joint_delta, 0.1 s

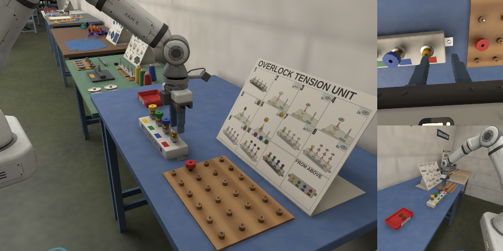R joints 35 35 94 0 52 -24, 529 -322 105, -1 1 -100, -19 -98 -1, 38. Torso joints 530. Camera 79 -982 497, 54 72 -44, 80 -60 -1

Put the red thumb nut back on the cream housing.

R537529466499506463500
